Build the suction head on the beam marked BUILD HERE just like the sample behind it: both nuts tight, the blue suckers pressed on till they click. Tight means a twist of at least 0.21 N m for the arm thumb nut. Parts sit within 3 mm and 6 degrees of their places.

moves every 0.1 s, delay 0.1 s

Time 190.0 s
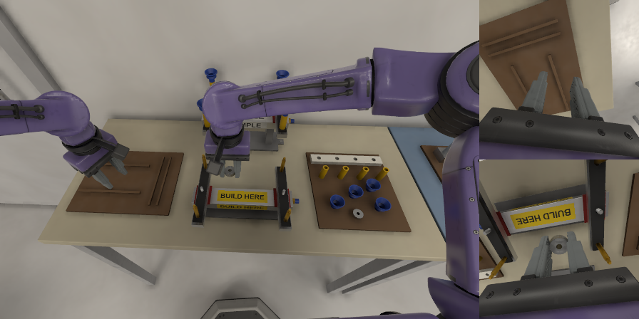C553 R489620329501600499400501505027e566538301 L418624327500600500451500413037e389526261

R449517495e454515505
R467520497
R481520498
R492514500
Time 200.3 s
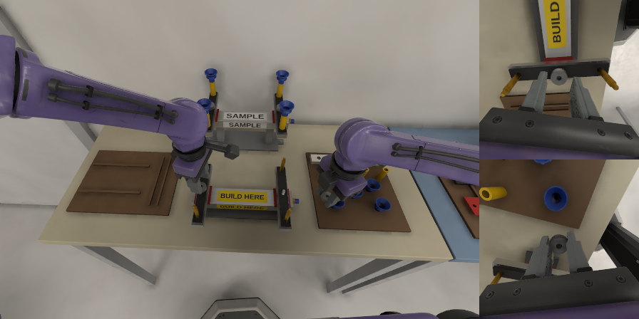C553 R552631317500600500543500409026e622561272 L473626325500600500471500404037e426518278

R464493504500475500500
R464493504500475500500
R465493504500475501500e477494525
R465493503500474501500e477496524
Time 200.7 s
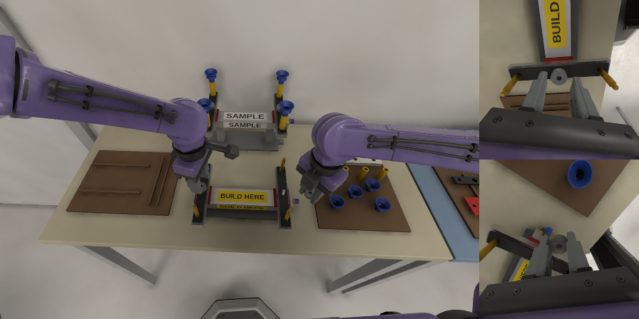C553 R542629318501600500565499424026e614556281 L473626325500600500471500404037e426518278

R466493503500475501500e477498523
R469495503501478501500
R474497503500482501500
R482501502500488500500
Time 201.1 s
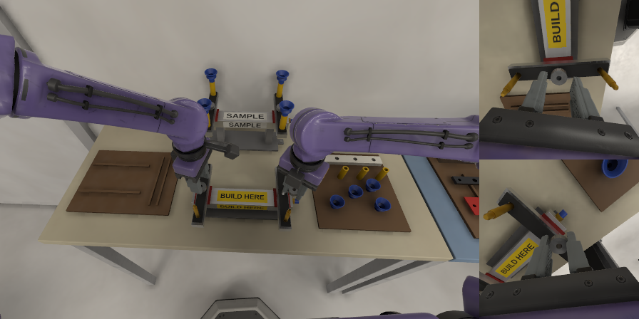C553 R531627319500600500583499444026e607555289 L473626325500600500471500404037e426518278

R488504501500493500500
R494505501
hold
hold
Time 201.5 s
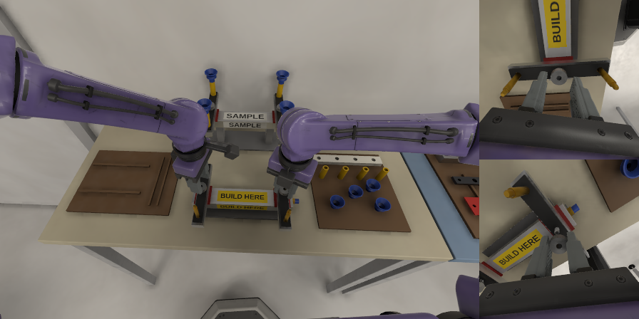C553 R526628320500600500588500453026e603555292 L473626325500600500471500404037e426518278

hold
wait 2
R501501501
R502501503
R503502504
